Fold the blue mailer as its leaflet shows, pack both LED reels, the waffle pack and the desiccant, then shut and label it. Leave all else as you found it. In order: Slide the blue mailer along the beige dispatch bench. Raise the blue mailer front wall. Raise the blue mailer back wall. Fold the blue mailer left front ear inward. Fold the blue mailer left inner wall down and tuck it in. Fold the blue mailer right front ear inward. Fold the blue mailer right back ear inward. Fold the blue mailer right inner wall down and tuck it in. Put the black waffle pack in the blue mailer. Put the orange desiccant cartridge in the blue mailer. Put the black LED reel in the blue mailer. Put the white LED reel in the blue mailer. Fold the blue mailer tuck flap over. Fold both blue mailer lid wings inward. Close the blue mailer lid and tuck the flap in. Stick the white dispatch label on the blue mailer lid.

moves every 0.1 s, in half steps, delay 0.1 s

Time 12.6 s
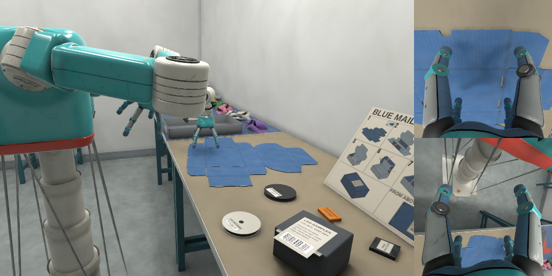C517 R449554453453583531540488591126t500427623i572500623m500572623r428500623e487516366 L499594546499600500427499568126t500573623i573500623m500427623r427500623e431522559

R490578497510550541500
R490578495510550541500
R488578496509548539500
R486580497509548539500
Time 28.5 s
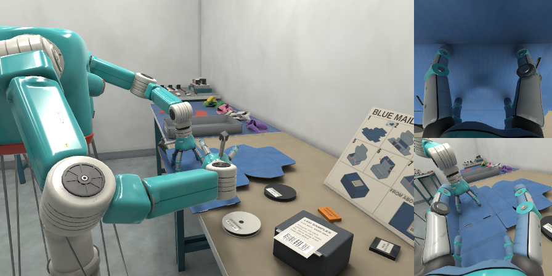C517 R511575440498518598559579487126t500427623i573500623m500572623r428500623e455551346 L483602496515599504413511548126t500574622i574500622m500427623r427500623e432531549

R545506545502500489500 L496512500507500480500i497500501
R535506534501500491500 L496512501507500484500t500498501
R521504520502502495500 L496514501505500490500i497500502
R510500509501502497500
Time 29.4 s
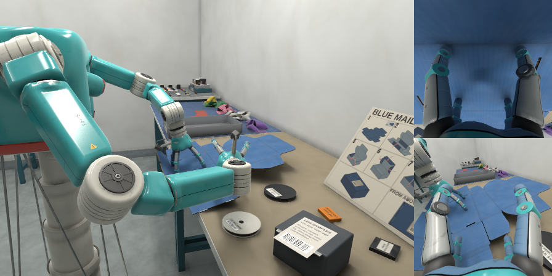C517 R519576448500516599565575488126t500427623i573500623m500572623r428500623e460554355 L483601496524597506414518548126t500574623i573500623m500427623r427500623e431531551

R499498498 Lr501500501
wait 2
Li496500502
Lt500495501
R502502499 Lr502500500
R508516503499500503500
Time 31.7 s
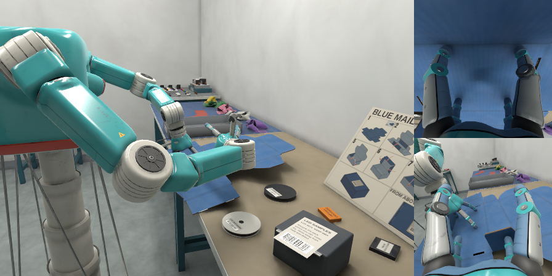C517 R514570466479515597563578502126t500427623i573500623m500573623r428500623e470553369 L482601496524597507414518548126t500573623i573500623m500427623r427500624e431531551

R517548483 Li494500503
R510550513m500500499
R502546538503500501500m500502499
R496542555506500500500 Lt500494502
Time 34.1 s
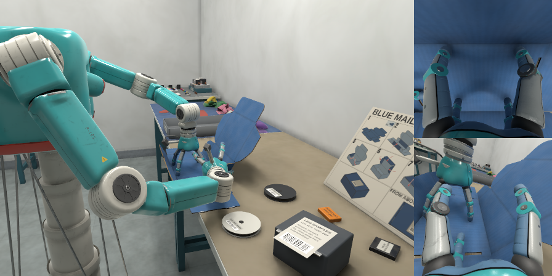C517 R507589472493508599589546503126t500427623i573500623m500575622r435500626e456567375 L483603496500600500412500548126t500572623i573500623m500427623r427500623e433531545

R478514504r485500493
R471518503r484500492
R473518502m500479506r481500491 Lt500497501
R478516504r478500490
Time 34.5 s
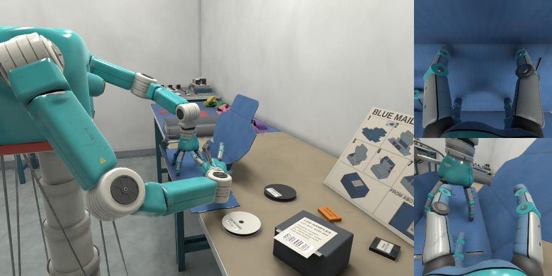C517 R505590472494508600589546502126t500427623i573500623m500573623r438500626e454567374 L483603496500600500412500548126t500572624i572500623m500427623r427500623e433531545

Rr475500490
Rr473500488
Rm500483505r472500487 Lt500498501m500504502
Rr470500485 Li496500503
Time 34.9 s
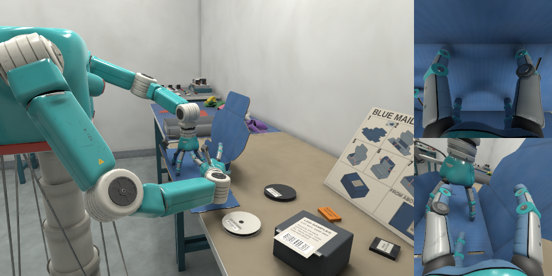C517 R505589471494507600589545502126t500427623i573500623m500571624r438500627e454568374 L483603496500600500412500548126t500572623i572500623m500427623r427500623e433531545

R483518505r469500483 L498512505
R481520505m500484505r467500482 L495488515
R483522505r466500480 L490462530499498503500r502500500
Rm500486505r465500478 L485446566493492503500t500500499i498500501m500502501r501500500
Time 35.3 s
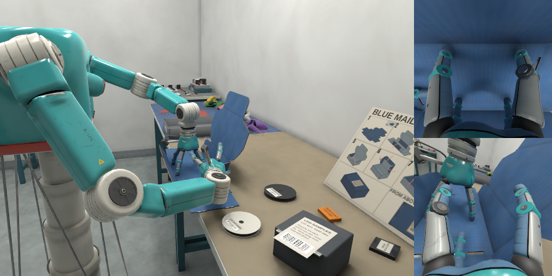C517 R504589472493506600588547504126t500427623i573500623m500570624r437500628e454568374 L483601498499600500412500548126t500571624i570500625m500429624r429500624e432530549

Rm500487504r464500476 L480448602484484504500t500502499i502500498m500498499r499500499
Rm500488504r464500476 L483460621472470505500i503500497r498500499e434484618
Rr465500477 L486468619461460504500i503500498
Rm500489504r467500478 L491472615457456506500m500498499
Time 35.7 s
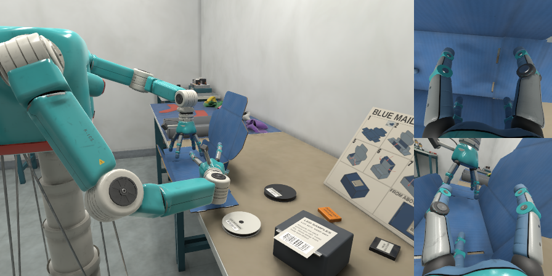C517 R504589472492506600588548504126t500427623i573500623m500570624r436500628e454568374 L479591519499599484406504533126t500573623i570500624m500429624r428500623e420527572

Rm500489503r468500479 L493474610455456507500r499500500
Rm500489503r469500479 L498476600455456507500
Rm500489503r470500480 L499480586456456509500
Rm500490503r472500481 L505486567456456513500
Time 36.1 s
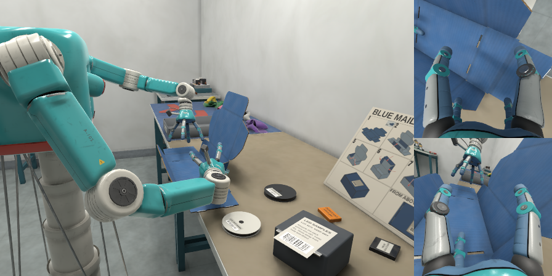C517 R504589472492506600588548504126t500427623i573500623m500570624r436500628e454568374 L478586541505588453400505499126t500573623i572500623m500427623r427500623e405529584

Rm500491503r473500482 L510490543456458515500
Rm500492503r474500482 L516496519458458519500
Rm500492503 L520498503459460520500
Rr471500485 L523500493457462523500
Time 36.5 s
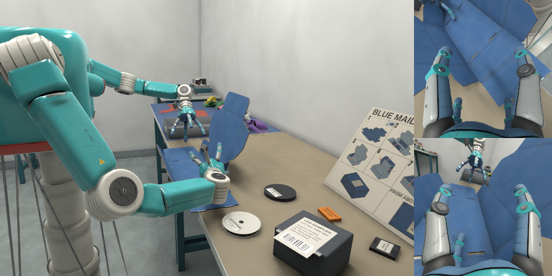C517 R504589473492506600588548504126t500427623i573500623m500571624r437500623e454568375 L481584548514570430406487469126t500573623i572500623m500427623r427500623e402535582

R492522495m500491503r470500485 L525502488457460523500
Rm500491503r468500485 L525502486457460523500
Rr467500484 L523500487459462522500
Rr466500483 L517502489466470518500
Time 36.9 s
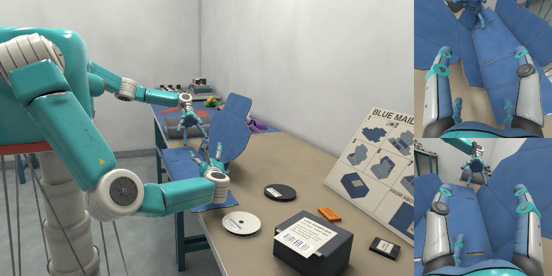C517 R504589473492506600588548504126t500427623i573500623m500572623r436500623e454568375 L487584546526548416423459452126t500573623i572500623m500427623r427500623e403542578

Rm500492503r464500481 L512500493475478514500
Rr463500480 L507500495488488507500
Rr462500478
hold
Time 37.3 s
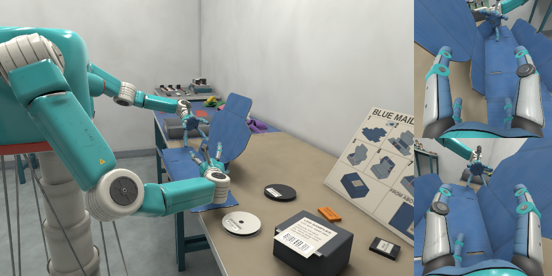C517 R504589473492506599588548504126t500427623i573500623m500572623r436500625e454568375 L489584544535537414433445450126t500573623i572500623m500427623r427500623e402545576

Rm500493503r462500476 L498498501500500500500
Rr461500476 L499498498
L501496487499500503500
Rr460500475 L504494473498498507500e503496501
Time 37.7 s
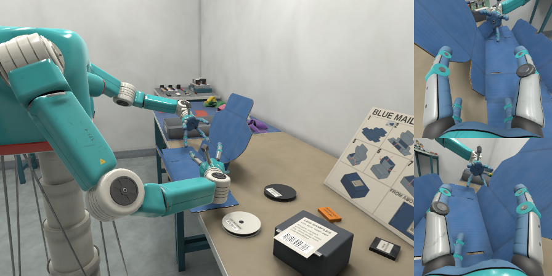C517 R504589473492506599588548504126t500427623i573500623m500573623r436500625e454568375 L489584544535537414434445450126t500573623i572500623m500427623r427500623e402545576

L504494466497498508500e503498501
Rr460500474 L504494466497498508500
R490522497m500491503r460500473 L506496466497498508500
Rr459500472 L502492467497498510500
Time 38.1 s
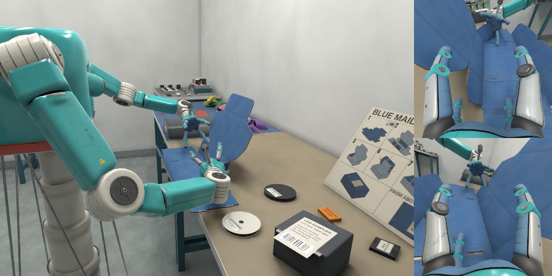C517 R504589473492506599587548504126t500427623i573500623m500573623r435500626e454568375 L490583538534537413437441450126t500573623i572500623m500427623r427500623e402545576

Rr459500471 L479482469497498514500
Rr458500470 L455472473494500517500
R488522496 L452472470493500520500
L465474460493500520500
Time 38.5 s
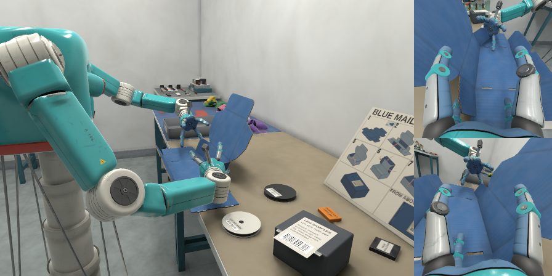C517 R504589473492506599587549505126t500427623i573500623m500572623r433500626e454568375 L484579530530538412445432452126t500573623i572500623m500426623r427500623e397544580

R492524495 L480478450494500517500
Rr460500470 L493484445494500517500m500503501
R492524495m500494502 L509490441495500515500m500504502
L521498438495502510500e538500477
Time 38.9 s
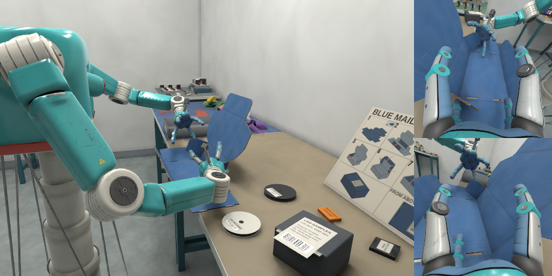C517 R504589473492505600587549505126t500427623i573500623m500572623r432500625e454568375 L481575520526538411455423454126t500573623i572500623m500425622r427500623e398543580

Rr461500471 L536504443m500504502
R492522495 L540510461m500505502
L521506498
L497500536
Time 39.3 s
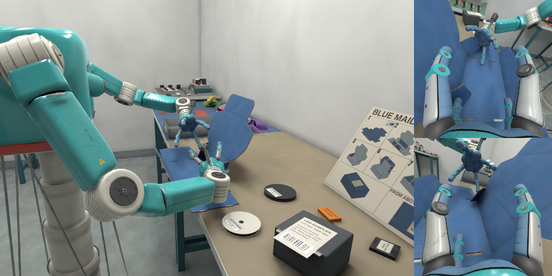C517 R504589473492505600587549505126t500427623i573500623m500573623r432500625e454568375 L487576510524537410457421456126t500573623i572500623m500428624r427500623e405544574

Rm500493503 L483498556m500501500
Rr462500472 L481498557m500499499
L483498556
L478500554m500497499
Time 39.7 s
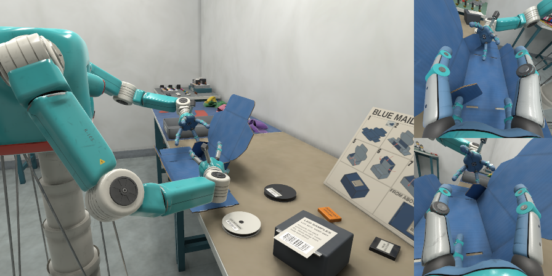C517 R504589473492505600587548505126t500427623i573500623m500574623r432500625e454568374 L485577521524537410457421456126t500573623i572500623m500430624r427500623e401543578

L460500552503500497500
L439504547508498493500e432490541
Rm500492503r463500473 L414506555512498487500e406486552
L395508567513500484500e387482551
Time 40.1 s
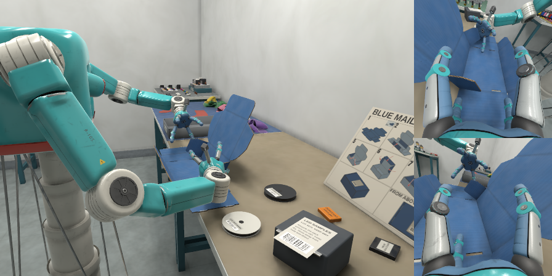C517 R504589473492505600587549505126t500427623i573500623m500574623r432500625e454568375 L475578532526540412454425452126t500573623i572500623m500428623r427500623e387541586

Rm500491503 L386510572515500483500
Rr463500474 L387508574515500483500
L386510572514500482500
Rr464500474 L390510571512500482500
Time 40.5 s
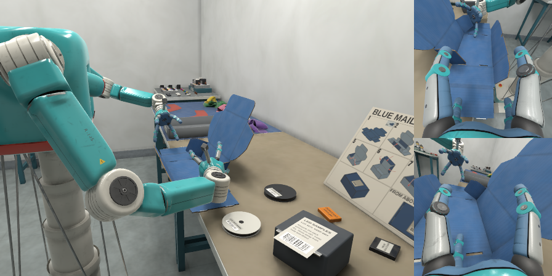C517 R504589473492505600587548505126t500427623i573500623m500573623r432500626e454568375 L454580546531545417447436445126t500573623i572500623m500427623r427500623e367537593

L387510568515498483500
L392510553514498486500
Rm500491504 L428516492e438470496
Rr465500475 L472522427501500502500
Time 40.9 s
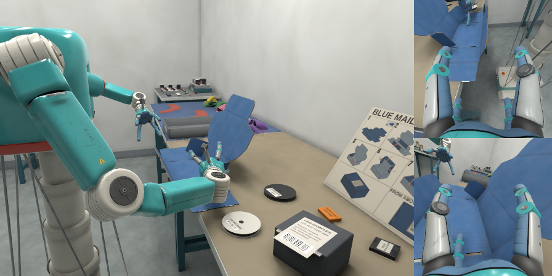C517 R504589473492505600587548505126t500427623i573500623m500573623r432500626e454568375 L428583560539550423440450437126t500573623i572500623m500427623r427500623e341527594

L512520388497498508500
Rr466500476 L533518375494498511500
Rr467500477 L541516374492498512500
Rr467500477 L542514376492498512500
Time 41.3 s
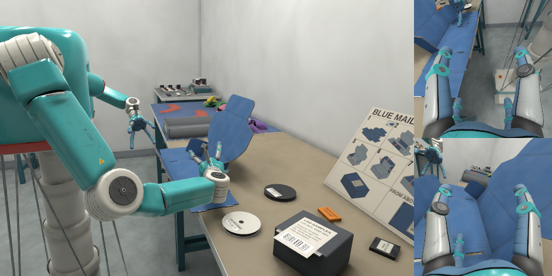C517 R504589473492505600587549504126t500427623i573500623m500574623r432500626e454568375 L431588536537550421444444439126t500573623i572500623m500427623r427500623e348535593

Rm500490503r468500478 L534510399493500509500
Rm500489503r469500478 L524506429497500508500
Rr470500479 L511504463e530508499
Rr471500480
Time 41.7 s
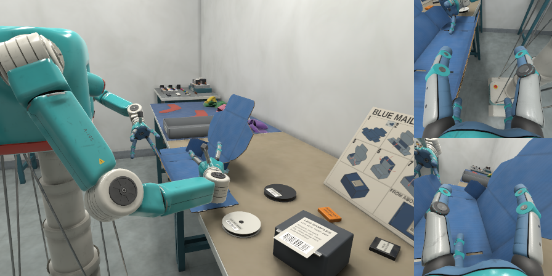C517 R504589473492505600587549505126t500427623i573500623m500572623r433500626e454568374 L437590517534549420448438441126t500573623i572500623m500427623r427500623e358541591

Rr472500481
Rr473500481
R494522496m500492503r475500482
Rr476500483
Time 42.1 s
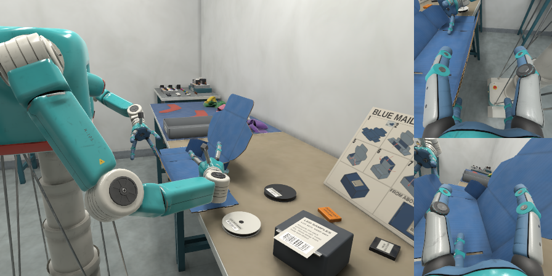C517 R503589473491506599587548505126t500427623i573500623m500572623r434500627e454568374 L437590516534549420448438441126t500573623i572500623m500427623r427500623e359541591

Rr477500483
L501498502
Rr474500487
R493522494m500491504r473500487
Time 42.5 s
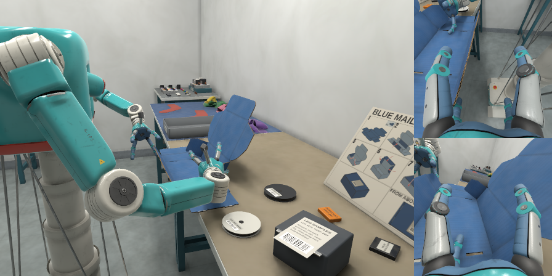C517 R504589473492506600587548504126t500427623i573500623m500573623r434500622e454568375 L437590517534549420448438441126t500573623i572500623m500427623r427500623e359541591

Rr472500487
Rr471500486
Rr469500485 L504498499
Rr468500484 L512492498498498501500
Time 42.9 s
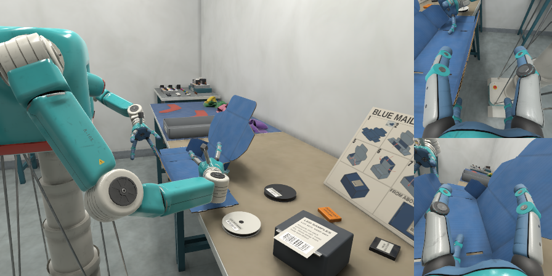C517 R504589473492506600587548504126t500427623i573500623m500574623r434500623e454568374 L438590517534549420448438441126t500573623i572500623m500427623r427500623e359541591

Rm500489504r467500483 L521486498498496501500
R494522496r466500482 L525482499
Rr466500481 L529482497499496498500
Rm500489504 L540482497
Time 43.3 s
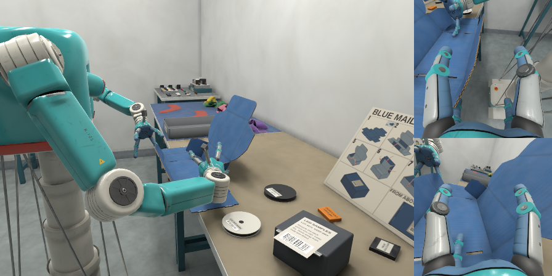C517 R504589473492506599587549504126t500427623i573500623m500573623r434500626e454568374 L442587516536548420450438440126t500573623i572500623m500427623r427500623e362541591

Rr466500478 L550480496
Rr465500477 L554480485
Rr464500476 L551480471
Rr463500476 L544482459
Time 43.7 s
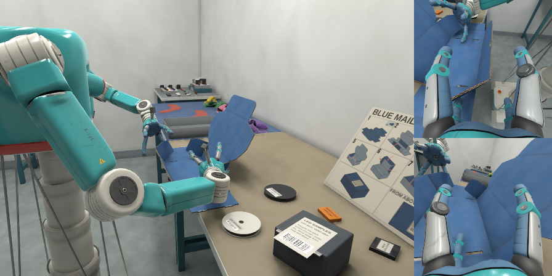C517 R504589473492506599587549504126t500427623i573500623m500573623r434500625e454568374 L453583513537548420450438440126t500573623i572500623m500428623r427500623e372542590

Rr463500476 L532484449m500499500
Rm500489503r462500475 L520490441
L508496450
R492522497r462500474 L492500495
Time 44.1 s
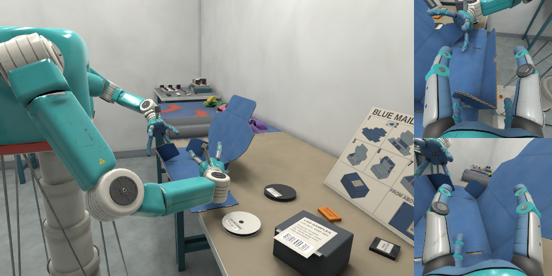C517 R504589473492506599587549504126t500427623i573500623m500572623r433500625e454568375 L458582502537548420450438440126t500573623i572500623m500425623r427500623e381543587

Rr462500473 L479500540m500503501
Rm500491503r461500473 L473500564
Rr461500472 L472498565
R492522497m500492503r460500471 L473498564
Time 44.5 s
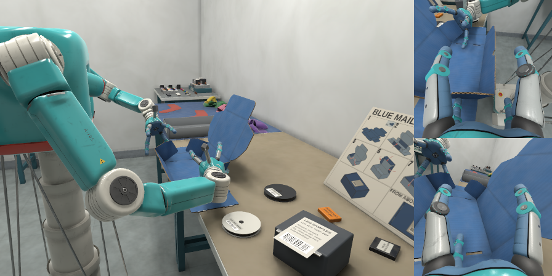C517 R504589473492506599587549504126t500427623i573500623m500571623r433500625e454568375 L453582513537548420450438440126t500573623i572500623m500428623r427500623e372541590

Rr460500470 L470498561e453478516
Rm500492503 L457500549501502502500m500499500
R492522495m500492503 L437500537501504502500
L416504539500504500500
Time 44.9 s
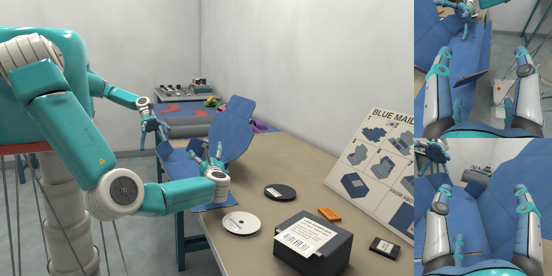C517 R504589473492506600587549504126t500427623i573500623m500572623r432500625e454568375 L443582524535548420450438440126t500573623i572500623m500427623r427500623e361536594

Rr461500470 L406516550500506500500
Rm500492503r461500471 L420544555500506500500
Rr462500471 L443574557500506500500
Rm500492503r462500472 L469594553501506502500
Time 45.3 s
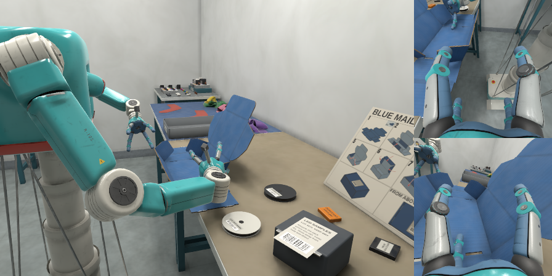C517 R504589473492505600587549505126t500427623i573500623m500572623r432500625e454568375 L427591535532549419447438442126t500573623i572500623m500427623r427500623e345534592

L489604549
L498608546502504499500
L500604543502504499500
Rr463500473 L499582537
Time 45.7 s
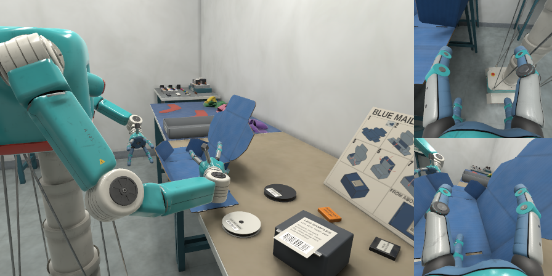C517 R504589473492505600587549504126t500427623i573500623m500572623r432500625e454568374 L425614545530549418445438443126t500573623i572500623m500427623r427500623e349548586

L499558526503502501500
L499530513
Rm500493503r463500473
Rr463500474
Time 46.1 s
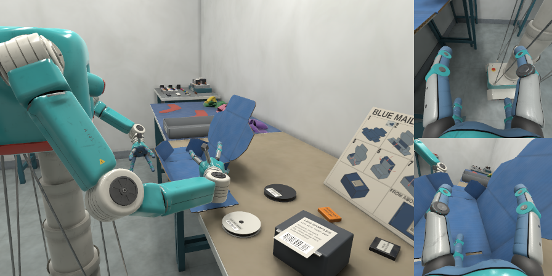C517 R504589473492505600587549505126t500427623i573500623m500572623r432500626e454568374 L425622549529549418445438444126t500573623i572500623m500427623r427500623e352552583

Rr464500474
R492522497
Rr464500475
Rm500491503 L523496510e525500503
Rr465500475 L559494524500502500500e559504503
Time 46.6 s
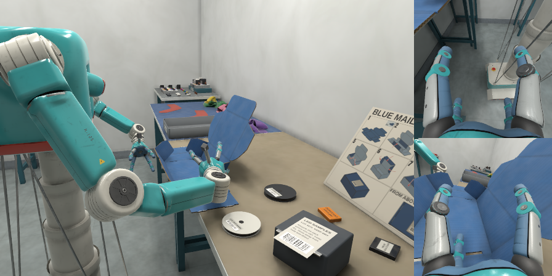C517 R504589473492506600587548504126t500427623i573500623m500573623r432500626e454568375 L425622549529550418445438443126t500573623i572500623m500427623r427500623e354552583

Rr465500476 L561474524
Rr466500476 L532444511
L506424498503500501500
Rr467500477 L500420489
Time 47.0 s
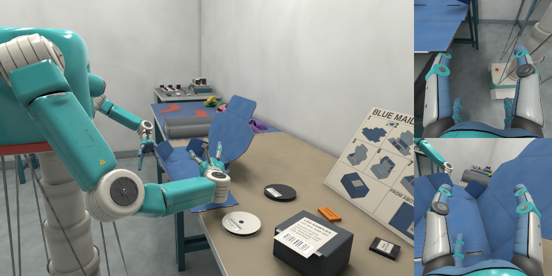C517 R504589473492506599587549505126t500427623i573500623m500573623r432500626e454568374 L435614553528550418445439444126t500573623i572500624m500427623r427500623e358547587

Rr467500477 L505422481504498500500
Rr468500478 L509428473506494500500i501500499
Rr469500478 L513436461506488498500i502500499
Rr470500479 L517446450506484493500e484466515
